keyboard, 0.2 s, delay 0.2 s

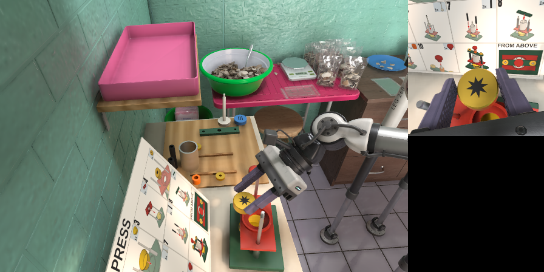R 67 496 361, -74 63 -22, -28 1 96, 49. Base. Camera 678, -3 65 76, 100 5 0

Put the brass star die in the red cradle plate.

> d8 f15 w4 x9
